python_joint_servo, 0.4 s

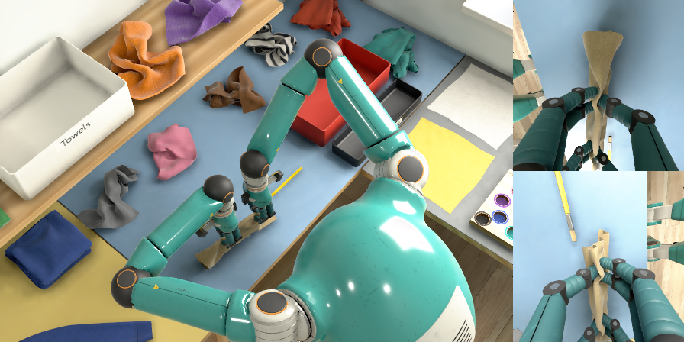R joints 145 47 -115 123 -75 54 103, 383 -48 69, 0 -1 -100, -99 15 0, 0, tips 0 -6 144, 12 9 145, -12 7 146. L joints 102 50 -65 122 -94 95 85, 402 63 71, 1 -1 -100, 99 -14 1, 0, tips 0 6 143, 12 -8 145, -12 -8 145. Torso joints 364. Base. Camera -264 627 1614, 39 -41 -82, -76 -65 -4
right.servo_j([2.537, 0.817, -2.005, 2.151, -1.314, 0.946, 1.793])
right.gripper.move(0.000)
right.move_thumb(0.000, -0.006, 0.144)
right.move_index(0.012, 0.009, 0.145)
right.move_middle(-0.012, 0.007, 0.146)
left.servo_j([1.780, 0.881, -1.138, 2.129, -1.642, 1.655, 1.490])
left.gripper.move(0.000)
left.move_thumb(0.000, 0.006, 0.143)
left.move_index(0.012, -0.008, 0.145)
left.move_middle(-0.012, -0.008, 0.145)
torso.move(0.364)
base.move(0.000, 0.000, 0.000)

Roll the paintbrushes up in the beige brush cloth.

right.servo_j([2.522, 0.781, -1.979, 2.096, -1.289, 0.958, 1.702])
right.move_thumb(0.000, -0.001, 0.142)
right.move_index(0.012, 0.004, 0.144)
right.move_middle(-0.012, 0.003, 0.144)
left.servo_j([1.760, 0.934, -1.125, 2.164, -1.639, 1.652, 1.542])
left.move_thumb(0.000, 0.003, 0.142)
left.move_index(0.012, -0.005, 0.144)
left.move_middle(-0.012, -0.004, 0.144)
